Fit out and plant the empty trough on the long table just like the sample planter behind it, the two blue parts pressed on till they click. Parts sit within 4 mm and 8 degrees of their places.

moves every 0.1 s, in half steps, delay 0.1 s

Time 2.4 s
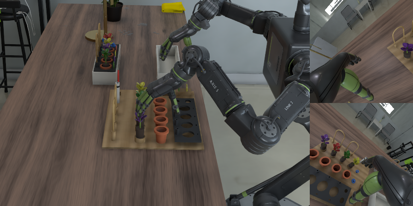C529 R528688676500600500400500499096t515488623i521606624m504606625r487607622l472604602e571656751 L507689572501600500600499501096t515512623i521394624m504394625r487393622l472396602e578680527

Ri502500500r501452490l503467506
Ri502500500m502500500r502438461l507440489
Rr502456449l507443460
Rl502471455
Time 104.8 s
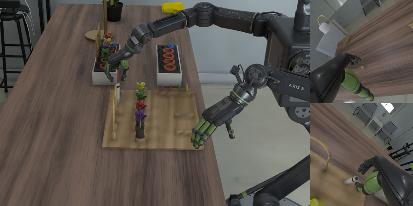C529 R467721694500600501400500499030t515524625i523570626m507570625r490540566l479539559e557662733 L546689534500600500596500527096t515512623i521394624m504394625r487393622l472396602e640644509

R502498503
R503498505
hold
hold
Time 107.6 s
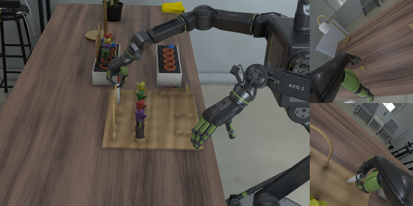C529 R467729695501600500400501499011t515532624i524560626m506557625r490540566l479539559e557665732 L546689534500600500596500527096t515512623i521394624m504394625r487393622l472396602e640645509

Ri499496499m500498499r500500497l501500497
Rt501506498i499495498m500497499r500500497l501501498
Rt501507498l501501498
Rt501508498i499494498m500496499r500500497l500500498
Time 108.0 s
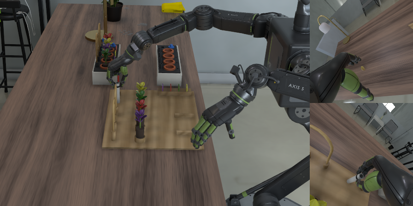C529 R467729695501600500400501499010t515533624i524560626m506556625r490540561l479540556e557665732 L546689534500600500596500527096t515512623i521394624m504394625r487393622l472396602e640645509

Rt501509498r500500497l500500498
R503490501l500500498
R503480501r500501498l500501498
R501468502
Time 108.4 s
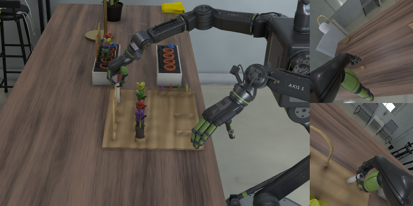C529 R467728694501600500400501499009t515533624i524560625m506556625r490540558l479540553e557665732 L546689534500600500596500527096t515512623i521394624m504394625r487393622l472396602e640645509

R503462505t501509497i499494498r499501498l500501499
R517458518499506503500t501510497r499501499l500501499
R533462538499512506500
R553468563499514506500i498493498r500502499e546476571
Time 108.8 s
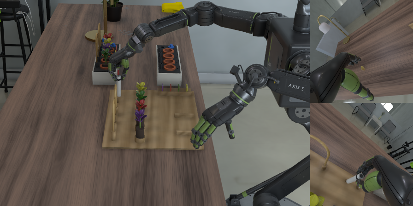C529 R469720697499600500400499502009t515534624i524560626m506556625r490541557l478541551e559661735 L546689534500600500596500527096t515512623i521394624m504394625r487393622l472396602e640645509

R566476579498514504500m500496498e559482581
R568480589496514505500t501510497e571488583
R566486590496514505500t501511497
R560482592498516504500i499492497
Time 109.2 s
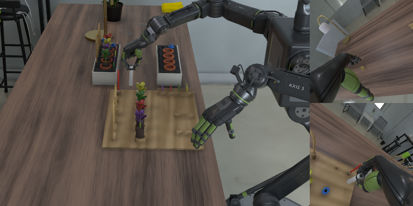C529 R484715716494600499401494514009t515534624i524560626m506556625r490543556l478542551e576657755 L546688534500600500596500527096t515512623i521394624m504394625r487393622l472396602e640644509

R558482596498516504500
R553482599499514506500
R550482599498514504500
R546480599498516504500
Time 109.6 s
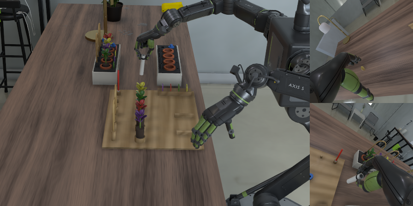C529 R495712734490600498403491524009t514534624i524559625m506556625r490543556l478542551e589658765 L546689534500600500596500527096t515512623i521394624m504394625r487393622l472396602e640645509

R546480599497516507500
R545482602497514507500
R545482602498514504500
R544482601498516504500
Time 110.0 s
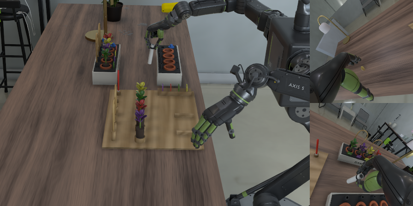C529 R505708756486599498407487535009t514534624i524559625m506556625r490543556l478542551e606660772 L546688534500600500596500527096t515512623i521394624m504394625r487393622l472396602e640645509

R543480599499516506500
R544482601499514506500
R542482602499514506500
R538480602498516504500
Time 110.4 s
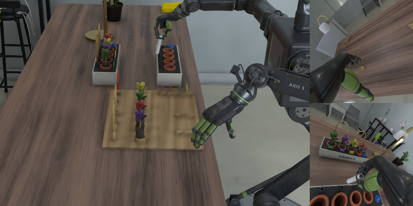C529 R514704778481598498413484546009t514534624i524559625m506556625r490543556l478542551e620661774 L547688534500600500596500527096t515512623i521394624m504394625r487393622l472396602e640645509

R532480601496516505500t503511497
R525480604497516507500
R517484604499516506500
R509498595499516506500
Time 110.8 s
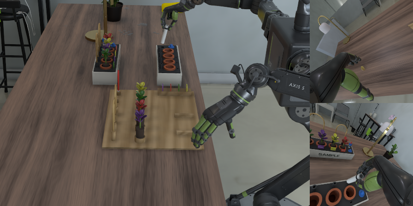C529 R521700801477597498419482556009t515533624i524559625m506555625r490543556l478542551e627662775 L547688534500600500596500527096t515512623i521394624m504394625r487393622l472396602e640645509

R503518580499516506500
R501538555
R500552532
R499546513
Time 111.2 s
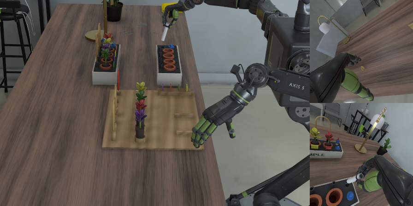C529 R522706816474597499425480563009t515533624i524559625m506555625r490543556l478542551e625662775 L547688534500600500596500527096t515512623i521394624m504394625r487393622l472396602e640644509

R499534503
R501516497
R501504497
hold
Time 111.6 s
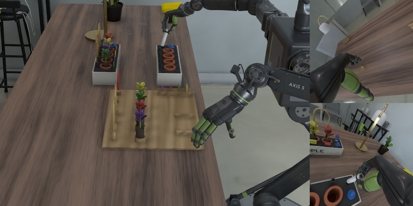C529 R522712817474597500425480563009t515533624i524559625m506555625r490543556l478542551e624662775 L547688534500600500596500527096t515512623i521394624m504394625r487393622l472396602e640644509

hold
hold
hold
hold
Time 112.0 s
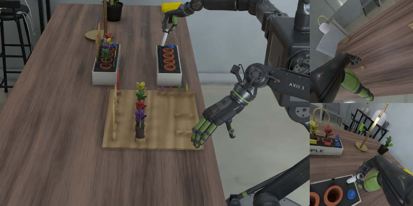C529 R522712817474597500425480563009t515533624i524559625m506555625r490543556l478542551e624662775 L547688534500600500596500527096t515512623i521394624m504394625r487393622l472396602e640645509

hold
hold
R498496497
R497496495m500498499
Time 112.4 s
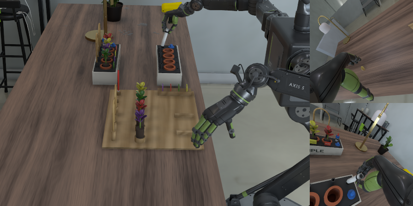C529 R522712817474597500425480563009t515533624i524559625m506555625r490543556l478542551e624662775 L547688534500600500596500527096t515512623i521394624m504394625r487393622l472396602e640645509

hold
hold
hold
R502500499
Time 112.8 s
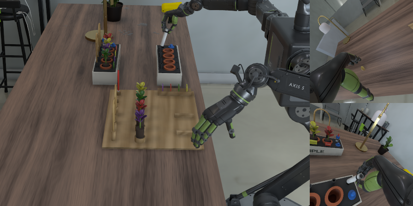C529 R522712817474597500425480563009t515534624i524559625m506556625r490543556l478542551e623662775 L547688534500600500596500527096t515512623i521394624m504394625r487393622l472396602e640645509

R503504501499500503500
R504508502498500504500
R501508502
R502506499500500500500
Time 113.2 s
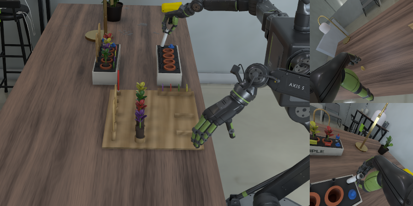C529 R522714817473596499425480563009t515534624i524559625m506556625r490543556l478542551e624662775 L547688534500600500596500527096t515512623i521394624m504394625r487393622l472396602e640645509

R501502497502500496500
R499500498502500492500
R492500498499500488500
R489500498499500484500
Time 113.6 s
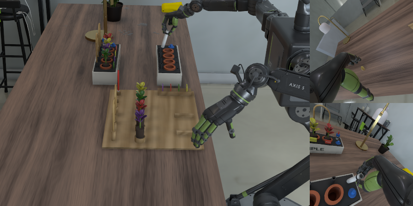C529 R522715817478597499424483563009t515534624i524559625m506556625r490543556l478542551e622662774 L547688534500600500596500527096t515512623i521394624m504394625r487393622l472396602e640645509

R486498497500500483500
R486498497502500484500
R486500497501500487500
R487502499501500487500
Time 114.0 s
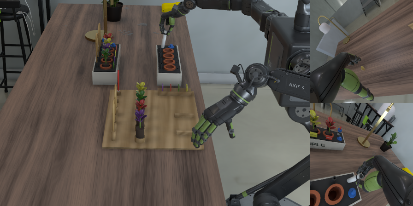C529 R519715817489599499423492563009t515534624i524559625m506556625r490543556l478542551e614662774 L546688534500600500596500527096t515512623i521394624m504394625r487393622l472396602e640645509

R487502499501500487500
R489504498500500490500
R491504497502500492500
R494506499500500493500
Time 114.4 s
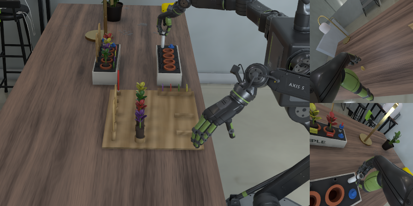C529 R517716817497600499423498563009t515534624i524559625m506556625r490543556l478542551e608662772 L546688534500600500596500527096t515512623i521394624m504394625r487393622l472396602e640645509

R496506501499500496500
R497508499
R499510498499500498500
R500510500
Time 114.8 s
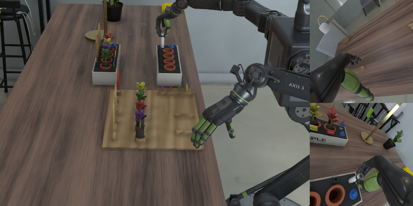C529 R517718817499600499423500563009t515534624i524559625m506556625r490543556l478542551e605662772 L546688534500600500596500527096t515512623i521394624m504394625r487393622l472396602e640645509

R500510500
R500508500
R501508497
R501508497
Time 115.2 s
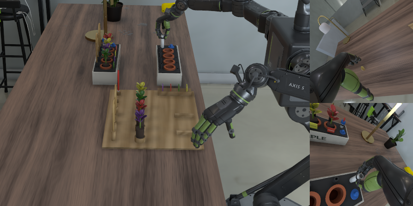C529 R516721817500600498422501563009t515534624i524559625m506556625r490543556l478542551e605663771 L546688534500600500596500527096t515512623i521394624m504394625r487393622l472396602e640645509

R502510499
R502510499
R500508500
R499508498
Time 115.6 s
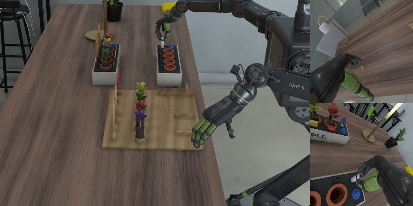C529 R517724817500600498422501563009t515534624i524559625m506556625r490543556l478542551e604664771 L546688534500600500596500527096t515512623i521394624m504394625r487393622l472396602e640645509

R501510497
R502510499
R502508499
R500504500
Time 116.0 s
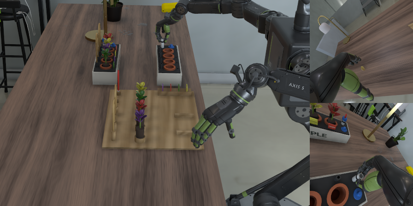C529 R517726817500600498423501563009t515534624i524559625m506556625r490543556l478542551e604664771 L546688534500600500596500527096t515512623i521394624m504394625r487393622l472396602e640645509

hold
R502498499
hold
hold
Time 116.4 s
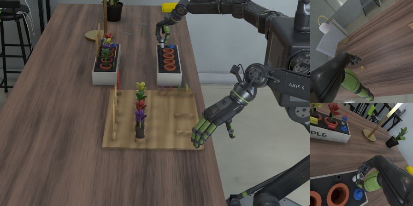C529 R517727817500600498422501563009t515534624i524559625m506556625r490543556l478542551e604665771 L546688534500600500596500527096t515512623i521394624m504394625r487393622l472396602e640645509

Rt501511497i498491497m500498500
hold
hold
R500502500498500501500
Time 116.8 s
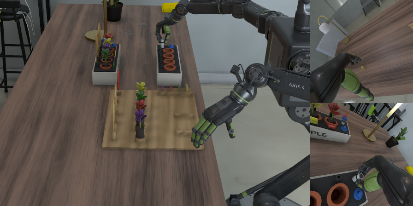C529 R517727817500600498422501563009t514534624i524559625m506556626r490543556l478542551e604665771 L546688534500600500596500527096t515512623i521394624m504394625r487393622l472396602e640645509

R501504502
R502502499
R502500499
R502502499
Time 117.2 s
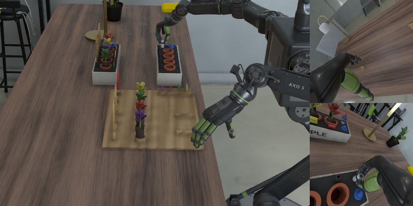C529 R517728817499600498422501563009t514534624i524559625m506556626r490543556l478542551e604665771 L546688534500600500596500527096t515512623i521394624m504394625r487393622l472396602e640645509

hold
R499502498
Rt503511497m500497498
hold
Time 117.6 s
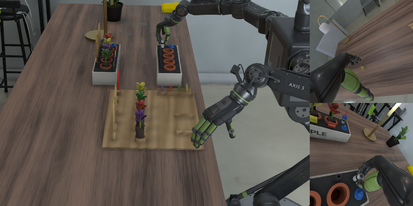C529 R517728817499600498422501563009t514534624i524559625m506556626r490543556l478542551e604665771 L547688534500600500596500527096t515512623i521394624m504394625r487393622l472396602e640645509

hold
hold
R502494499
R502490499
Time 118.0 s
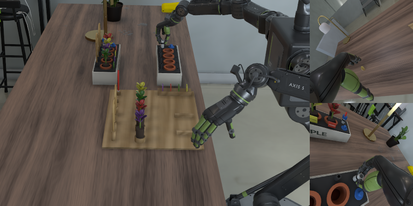C529 R517728817499600498422501563009t514534624i524559625m506556625r490543556l478542551e604665771 L547688534500600500596500527096t515512623i521394624m504394625r487393622l472396602e640645509

R500490500
hold
hold
R501498497
